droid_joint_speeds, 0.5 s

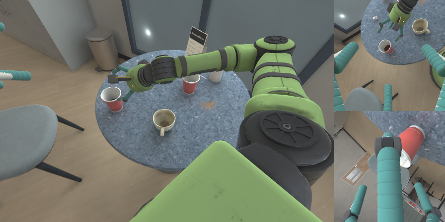R joints 74 70 -86 127 -142 47 -30, 539 -203 897, 74 28 -61, -60 -14 -79, 102. L joints 80 30 -36 111 -85 88 4, 443 6 1147, 21 -75 -63, -96 -27 0, 102. Torso joints 645. Camera 106 -48 1305, 45 -39 -80, -66 -76 0

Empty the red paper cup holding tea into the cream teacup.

[-0.09, -0.13, -0.01, -0.08, -0.15, 0.00, 0.04, 0.00, 0.00, 0.00, 0.00, 0.00, 0.00, 0.00, 0.00, 0.00, 0.000]
